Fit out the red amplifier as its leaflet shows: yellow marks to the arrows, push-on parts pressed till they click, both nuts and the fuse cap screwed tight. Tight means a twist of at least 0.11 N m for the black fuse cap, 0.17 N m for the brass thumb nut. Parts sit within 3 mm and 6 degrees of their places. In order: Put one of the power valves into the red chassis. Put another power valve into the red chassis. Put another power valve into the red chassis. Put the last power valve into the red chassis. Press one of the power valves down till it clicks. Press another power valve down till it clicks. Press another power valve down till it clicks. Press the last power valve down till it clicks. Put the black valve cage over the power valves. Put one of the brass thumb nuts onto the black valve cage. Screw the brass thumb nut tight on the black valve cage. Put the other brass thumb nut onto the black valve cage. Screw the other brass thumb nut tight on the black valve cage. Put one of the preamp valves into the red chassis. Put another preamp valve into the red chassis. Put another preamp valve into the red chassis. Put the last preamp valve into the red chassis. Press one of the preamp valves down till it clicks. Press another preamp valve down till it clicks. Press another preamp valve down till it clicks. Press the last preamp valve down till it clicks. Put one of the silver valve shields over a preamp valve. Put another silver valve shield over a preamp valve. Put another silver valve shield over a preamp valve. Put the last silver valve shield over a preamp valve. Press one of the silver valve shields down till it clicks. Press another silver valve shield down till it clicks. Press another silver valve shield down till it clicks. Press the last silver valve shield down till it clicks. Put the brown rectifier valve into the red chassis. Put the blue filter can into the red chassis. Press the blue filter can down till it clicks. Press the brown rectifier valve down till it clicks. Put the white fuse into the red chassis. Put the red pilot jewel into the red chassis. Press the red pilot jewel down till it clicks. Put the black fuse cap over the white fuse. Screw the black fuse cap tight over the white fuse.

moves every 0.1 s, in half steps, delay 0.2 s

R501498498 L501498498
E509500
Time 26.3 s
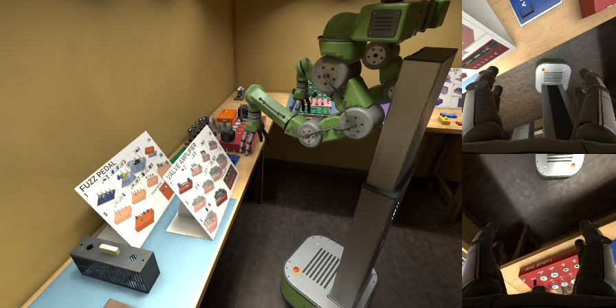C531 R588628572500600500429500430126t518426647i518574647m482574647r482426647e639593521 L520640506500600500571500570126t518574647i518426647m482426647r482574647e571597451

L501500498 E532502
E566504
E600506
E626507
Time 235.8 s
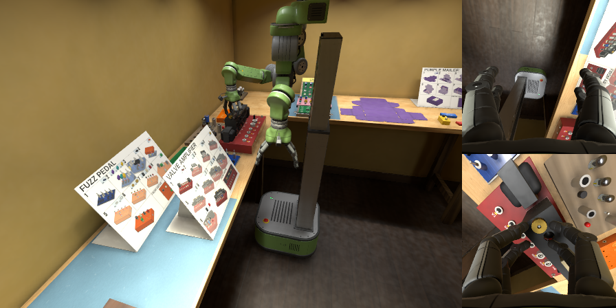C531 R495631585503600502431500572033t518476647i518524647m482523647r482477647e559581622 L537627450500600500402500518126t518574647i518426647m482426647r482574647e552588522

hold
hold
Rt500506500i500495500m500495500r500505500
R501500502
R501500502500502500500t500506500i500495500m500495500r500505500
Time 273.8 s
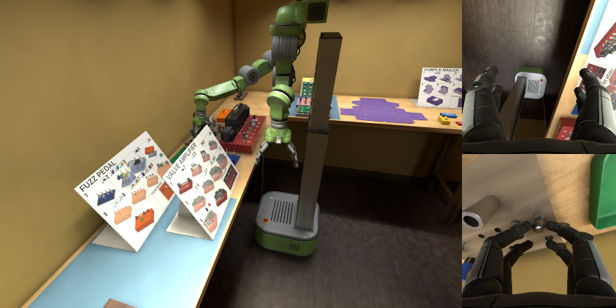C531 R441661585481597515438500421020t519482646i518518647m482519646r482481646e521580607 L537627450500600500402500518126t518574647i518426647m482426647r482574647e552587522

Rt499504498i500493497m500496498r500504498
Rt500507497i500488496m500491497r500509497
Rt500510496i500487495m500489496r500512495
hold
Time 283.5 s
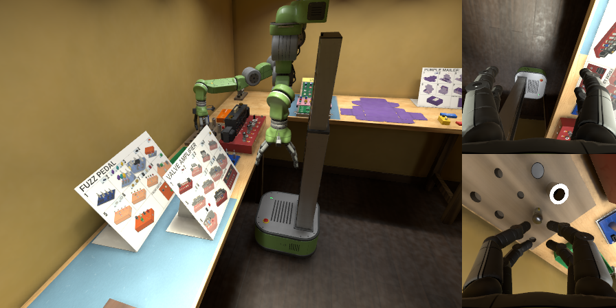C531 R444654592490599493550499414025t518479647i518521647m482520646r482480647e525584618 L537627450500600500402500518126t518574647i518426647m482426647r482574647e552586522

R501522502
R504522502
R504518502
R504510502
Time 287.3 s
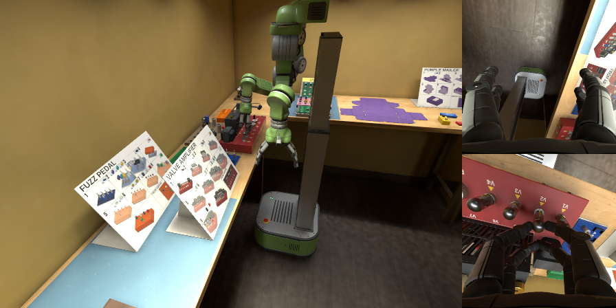C531 R510644572488599500501500400015t518484646i518515647m482507643r482494643e571603623 L537627450500600500402500518126t518574647i518426647m482426647r482574647e552586522

R501500502
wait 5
R499500503
hold
hold
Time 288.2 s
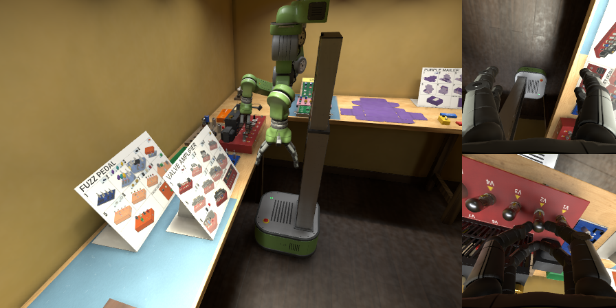C531 R510645572488599500502500400015t518484646i518515647m482507643r482494643e571603623 L537627450500600500402500518126t518574647i518426647m482426647r482574647e552586522

hold
R501500502498502501500
R500504500
R503508501498502501500
R503512501
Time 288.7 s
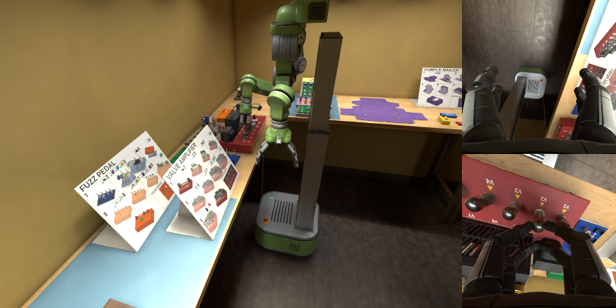C531 R509645572488599500502500400015t518484646i518515647m482507643r482494643e571604623 L537627450500600500402500518126t518574647i518426647m482426647r482574647e552586522

R501514502
R501512502
hold
R501502502
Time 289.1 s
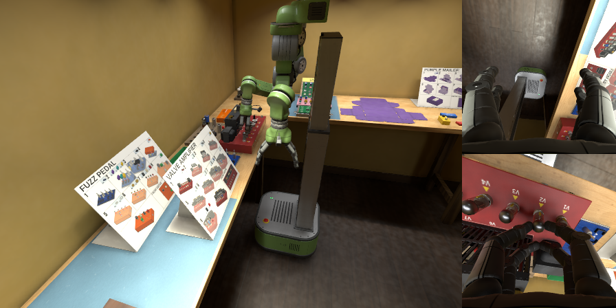C531 R509647572487599499500499400015t518484646i518515647m482507643r482494643e572605624 L537627450500600500402500518126t518574647i518426647m482426647r482574647e552586522

hold
hold
Rt500507498i500489497m500497499r500503499
Rt500502499i500496499m500499500r500501500
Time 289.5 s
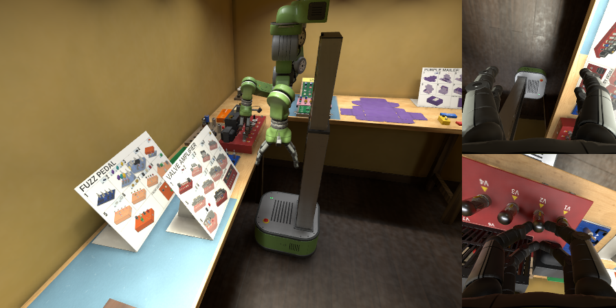C531 R509648572487599499500499400015t518484646i518515647m482507643r482494643e572605624 L537627450500600500402500518126t518574647i518426647m482426647r482574647e552586522

Rt500499500i500501500m500501500r500499500
Rt500499500i500501500m500501500r500499500
Rt500498500i500502500m500502500r500498500
Rt500498500i500502500m500503500r500497500
Rt500497500i500503500m500503500r500497500
Rt500498500m500505501r500495501
Rt500499500m500507502r500492502
Rm500508502r500492502
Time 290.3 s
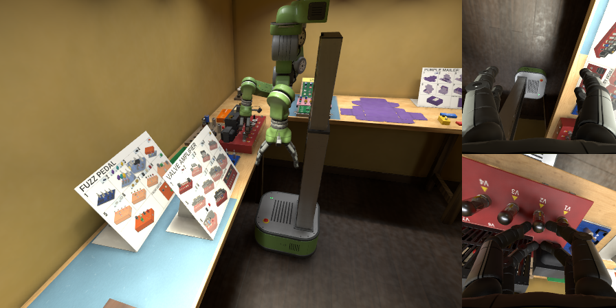C531 R509648572487599499500499400022t518481646i518519647m482510644r482491643e572605624 L537627450500600500402500518126t518574647i518426647m482426647r482574647e552586522

Rr500493502
Rm500505501
Rm500503501r500497501
hold
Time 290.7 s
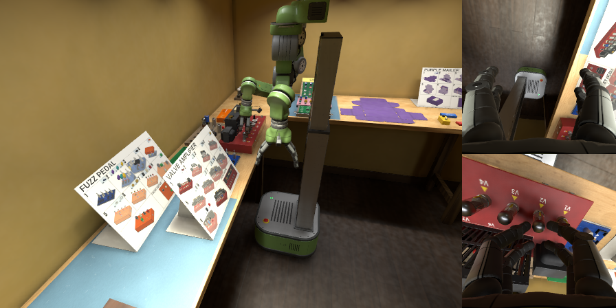C531 R509648572487599499500499400025t518480646i518520647m482517645r482483645e572605624 L537627450500600500402500518126t518574647i518426647m482426647r482574647e552586522

hold
R501484502
R501472502
R501470502
R503476501
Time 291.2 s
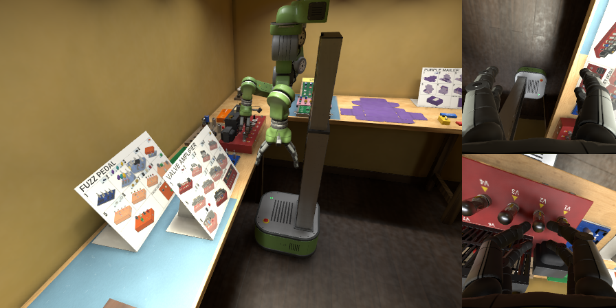C531 R509647572487599499500499400025t518480646i518520647m482520646r482480646e572605624 L537627450500600500402500518126t518574647i518426647m482426647r482574647e552586522

R503486501
hold
hold
Rt500502500i500496499m500498500r500502500
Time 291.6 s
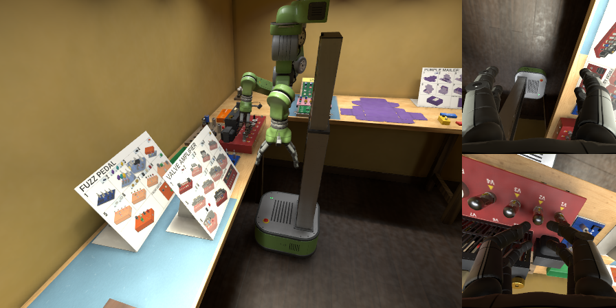C531 R509642572487599499500499400025t518480646i518520647m482520646r482480646e571603623 L537627450500600500402500518126t518574647i518426647m482426647r482574647e552586522

Rt500505500i500494499m500496500r500504500
Ri500494500r500505500
Rt500504500i500495500m500495500r500505500
Rt500504500i500496500m500495500r500505500
Rt500504500i500495500r500505500
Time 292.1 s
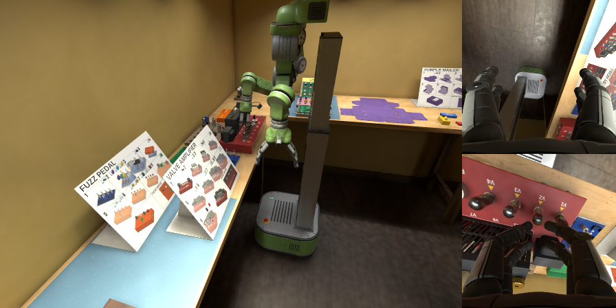C531 R509642572487599499500499400018t518483646i518517646m482518646r482482646e571603623 L537627450500600500402500518126t518574647i518426647m482426647r482574647e552586522

Rt500504500i500495500m500495500r500505500
Rt500504500i500495500m500495500r500505500
Rt500504500i500495500m500495500r500505500
Rt500504500i500495500m500495500r500505500
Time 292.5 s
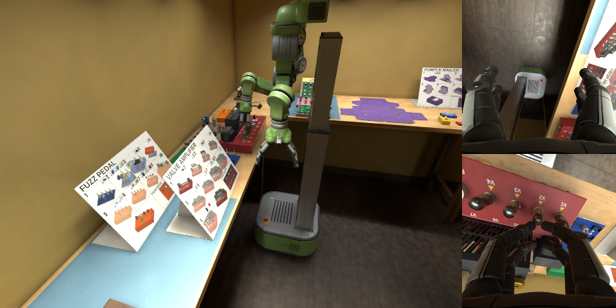C531 R509642572487599499500499400007t518488646i518511647m482513646r482489647e571603623 L537627450500600500402500518126t518574647i518426647m482426647r482574647e552586522

R503496501499498498500t500504500m500495500r500505500
R509486485500490493500t500501500i500499500m500499500r500501500
R518478465502480489500t500505498i500493497m500493497r500507497
R522484450504474483500m500494497
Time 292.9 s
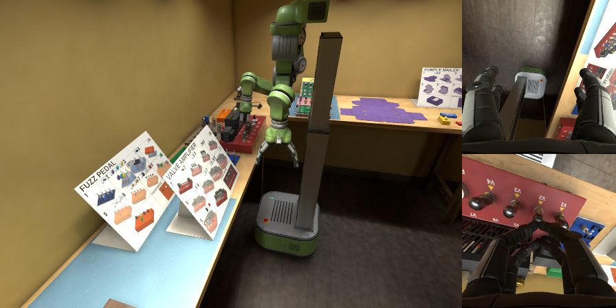C531 R510642572488599499501499400000t518492647i518506647m482508647r482493647e571603623 L537627450500600500402500518126t518574647i518426647m482426647r482574647e552586522

R523500447504472483500t500508497i500488495m500489495r500512495
R516518466500480488500t500504499i500494498m500494498r500506498
R507530486498490494500r500505498
R504532500t500503499m500495498
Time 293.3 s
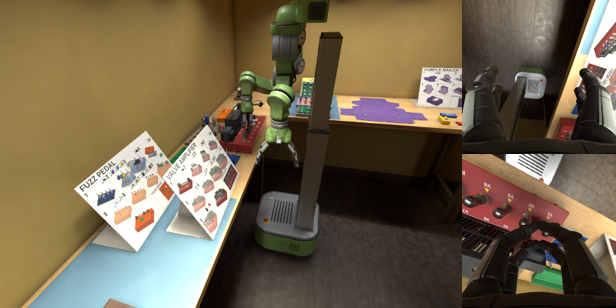C531 R514640563498600501518501402000t518493646i518505647m482507646r482495646e566598616 L537627450500600500402500518126t518574647i518426647m482426647r482574647e552586522

R502530503t500503498i500494497
R505532504
R505538504
R505536504r500501501
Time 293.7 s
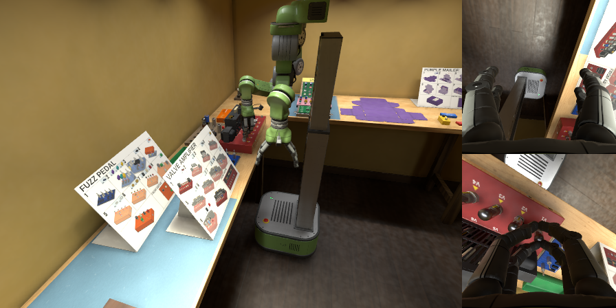C531 R514645560500600499522499402000t518493647i518506647m482509647r482496645e566600615 L537626450500600500402500518126t518574647i518426647m482426647r482574647e552586523

hold
Ri500495498
Rm500489496r500495505
R504520509
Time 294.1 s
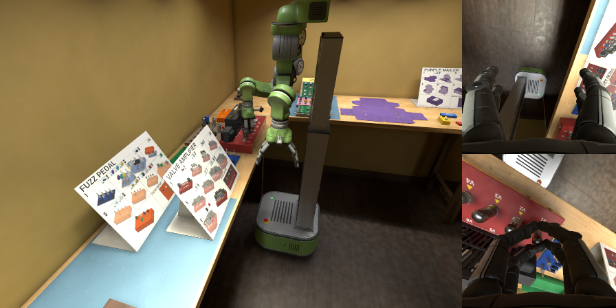C531 R514647560499600499522499402000t518493646i518505647m482513649r482504640e566601616 L537627450500600500402500518126t518574647i518426647m482426647r482574647e552587522

R504502509t500503499
R504482507
R502468506
R500462504t500503498
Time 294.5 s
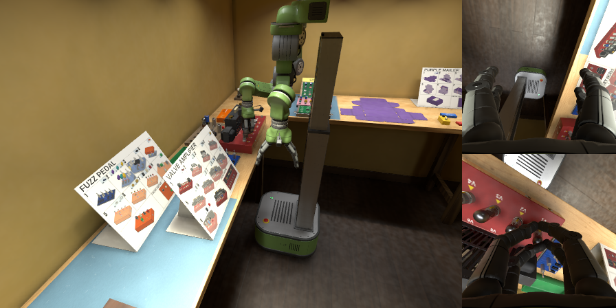C531 R515646560499600499522499403000t518493646i518505647m482513649r482504640e566601616 L537627450500600500402500518126t518574647i518426647m482426647r482574647e552587522

R502472503i500496498m500493497
R504486502r500502499
R501494502
Rt500502499
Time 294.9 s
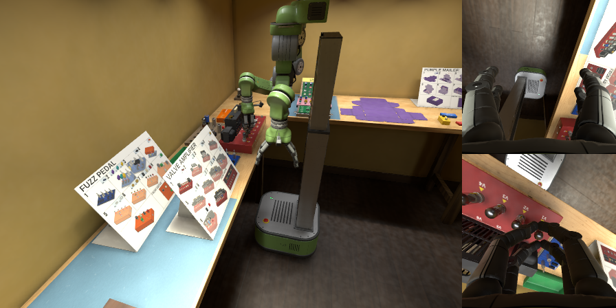C531 R515640561501600500522500402000t518492646i518505647m482508647r482496645e565598615 L537627450500600500402500518126t518574647i518426647m482426647r482574647e552586522

R501498502
hold
hold
hold
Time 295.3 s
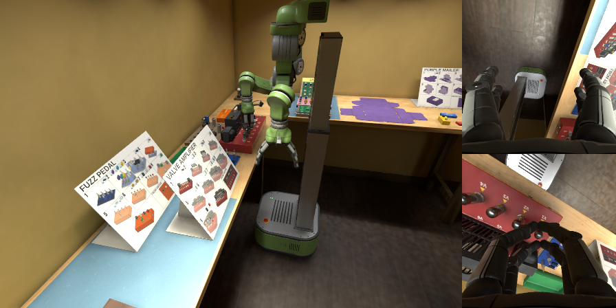C531 R515639561501600500522500402000t518492646i518505646m482508647r482495645e565597615 L537627450500600500402500518126t518574647i518426647m482426647r482574647e552586522

Rr500502499
Rm500495498
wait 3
R489496502501518502500t500501499i500498498m500497498r500501499
R473494503501536502500t500494500i500506500m500504499r500493500
R461500502498550501500t500488500i500515500m500512500r500485501
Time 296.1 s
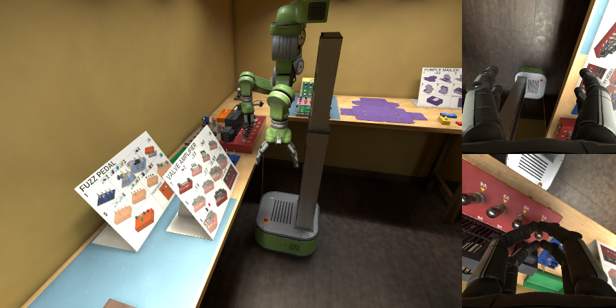C531 R515639561501600500521500402000t518492646i518505646m482508647r482495646e565597615 L537627450500600500402500518126t518574647i518426647m482426647r482574647e552586522

R458508501498554501500t500486500i500517501m500515500r500484501
R471512502501540502500m500512501
R485510503501522502500t500496500i500506500m500506500
Rr500498500
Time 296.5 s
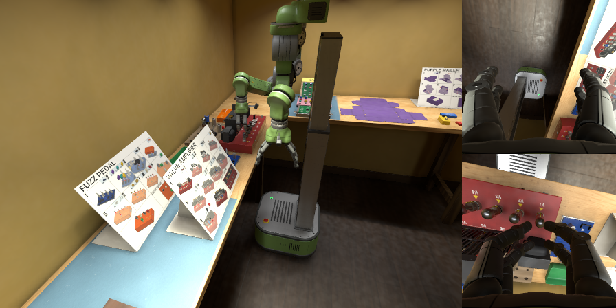C531 R506640561500600500486500401023t518480646i518518647m482519646r482482646e561598613 L537627450500600500402500518126t518574647i518426647m482426647r482574647e552586522

Rt500501501m500499500
R504500502m500499500r500501500
hold
Rt500501500i500499500
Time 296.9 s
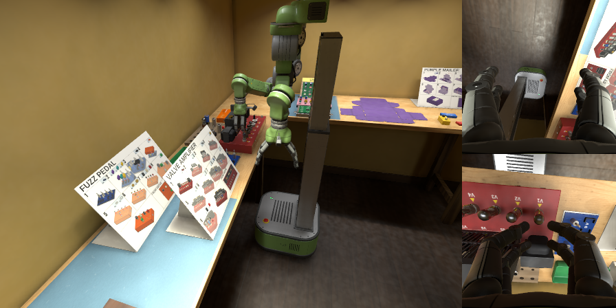C531 R505641561500600500480500402028t518478646i518522646m482522647r482478646e560599612 L537627450500600500402500518126t518574647i518426647m482426647r482574647e552586522

Rm500499500r500501500
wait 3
Rt500505500i500496500m500495500r500504500
hold
Rt500505500i500496500m500495500r500504500
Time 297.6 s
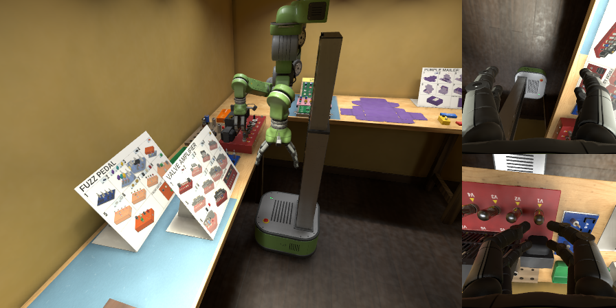C531 R505641561500600500480500402026t518479647i518521646m482520647r482480646e560599612 L537627450500600500402500518126t518574647i518426647m482426647r482574647e552586522

Rt500505500i500496500m500495500r500504500
Rt500505500i500496500m500495500r500504500
Rt500505500i500496500m500495500r500504500
Rt500505500i500495500m500495500r500504500
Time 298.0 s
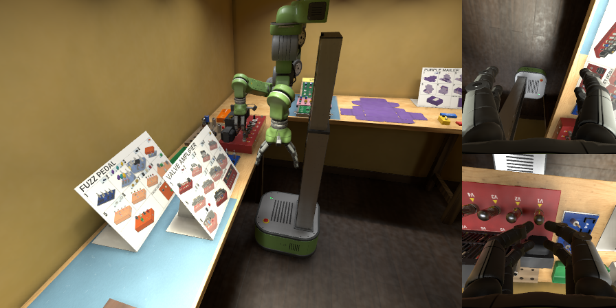C531 R505641561500600500480500402014t518486647i518516646m482514647r482484646e560599612 L537627450500600500402500518126t518574647i518426647m482426647r482574647e552586522

Rt500505500i500495500m500495500r500504500
Rt500505500i500495500m500495500r500504500
Rt500505500i500495500m500495500r500505500
R503498501499506498500i500495500m500496500r500505500
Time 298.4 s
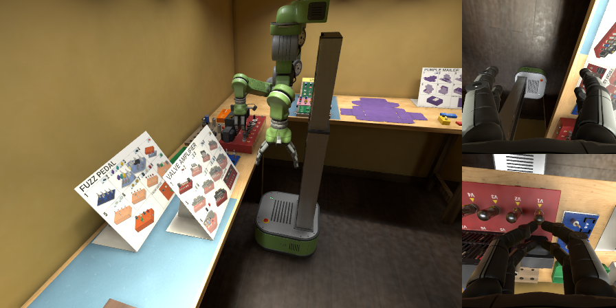C531 R505641561500600500480500402004t518491647i518511646m482509647r482488646e560599612 L537627450500600500402500518126t518574647i518426647m482426647r482574647e552586522

R505498504499518498500i500495500r500505500
R505506504500520500500t500503499i500497499m500497499r500502499
R505518504500512500500t500505498i500494497m500493497r500505498
R503526501m500494497
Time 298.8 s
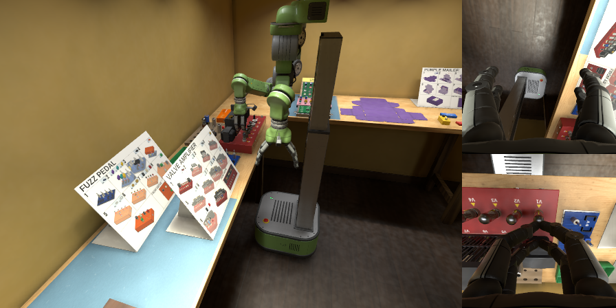C531 R506641561500600500475500403000t518495647i518508647m482506647r482492647e560599612 L537627450500600500402500518126t518574647i518426647m482426647r482574647e552586522

R501526502m500493497r500505498
R501526502t500506498i500494498r500506498
R502536503t500509497i500491497m500490496r500509496
R502540503i500491497
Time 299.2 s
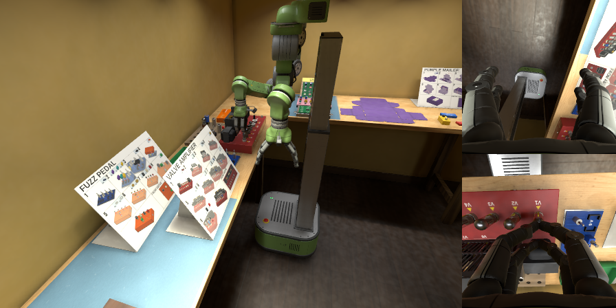C531 R506645561500600499470499405000t519494647i518507646m482505647r482492647e560601612 L537626450500600500402500518126t518574647i518426647m482426647r482574647e552586522

hold
hold
R502522503
R504502502
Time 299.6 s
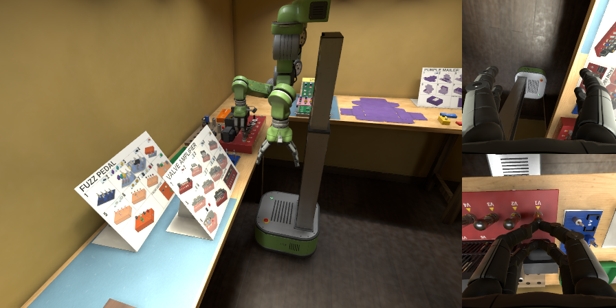C531 R506645561500600498470499405000t518494647i518507646m482504647r482493647e559601612 L538626451499600500402499519126t518574647i518426647m482426647r482574647e552586522

R509486506501502502500
R518472512499506503500
R537468528499514503500t500505497i500493497m500493497r500507497
R556478543501520502500i500492497
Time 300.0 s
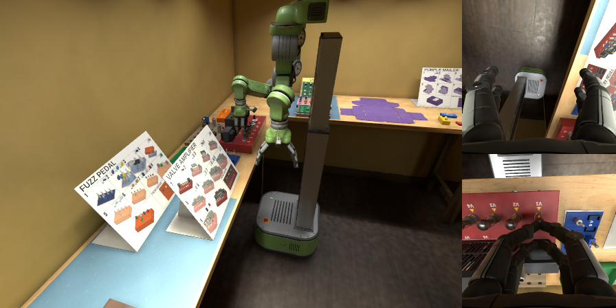C531 R506644561501600500469500405000t518496647i518507647m482504647r482493647e560601613 L537627450500600500402500518126t518574647i518426647m482426647r482574647e552587522

R556498543500522500500i500491496m500492496r500508497
R544512531500518500500t500509495i500487494m500488494r500512494
R524524515502510499500t500510495i500485493m500486493r500515493
R508530505t500512494i500483492m500484491r500517492
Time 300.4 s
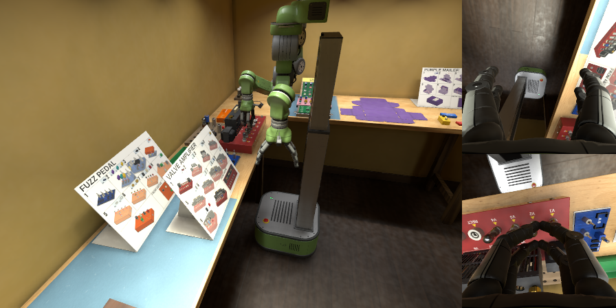C531 R516640569500600499456499410000t518495647i518507647m482504647r482492647e568602619 L537626450500600500402500518126t518574647i518426647m482426647r482574647e552586523

R500528500t500505498i500492497m500493497r500507497
R499526503t500503498i500495498m500495498r500504498
R503532505m500496498
R505538508t500503498i500495498m500497499r500504499
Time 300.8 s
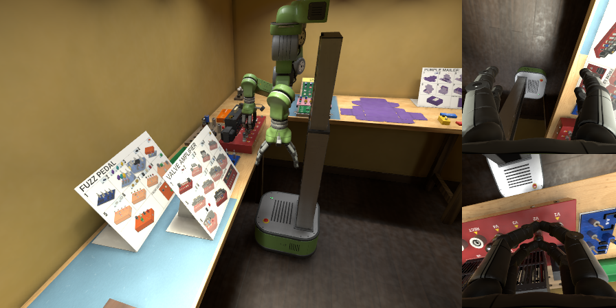C531 R518644569499600500454499411000t518495647i518507647m482504646r482493646e570605621 L537627450500600500402500518126t518574647i518426647m482426647r482574647e552586522

R503538508i500496498
Rr500505500
Rm500498500r500505500
Rt500503498
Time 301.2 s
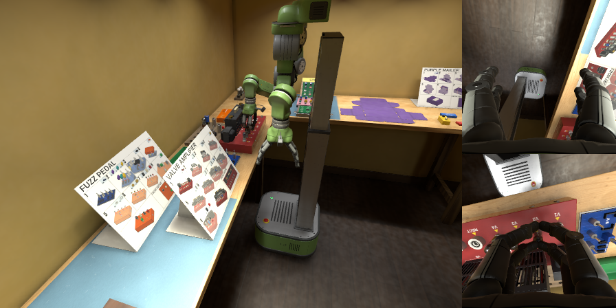C531 R518645569497600500454498411000t518494647i518507647m482503644r482491644e571606622 L538626450499600500402499518126t518574647i518426647m482426647r482574647e552586522

R503532508
R503512508r500505501
R502492511
R505476518498506494500m500498500
